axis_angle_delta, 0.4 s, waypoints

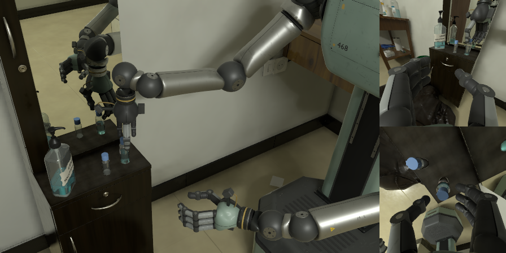R 653 -395 96, 5 0 -100, -42 -91 -2, 52, tips 0 -35 145, 23 34 147, 0 34 147, -23 34 146. L 621 -70 72, 58 -81 -9, -81 -58 -2, 50, tips 0 35 145, 23 -33 147, 0 -33 146, -23 -33 146. Camera 1048 550 896, -45 -67 -59, -84 54 3

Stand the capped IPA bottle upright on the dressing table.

right position: 0.1 -0.1 0.1; gripper: 5.2; thumb: 0.0 0.0 0.0; index: 0.0 0.1 0.0; middle: 0.0 0.0 0.0; ring: 0.0 0.0 0.0
left position: 0.0 0.0 0.0; gripper: 5.0; thumb: 0.0 0.0 0.0; index: 0.0 0.0 0.0; middle: 0.0 0.0 0.0; ring: 0.0 0.0 0.0
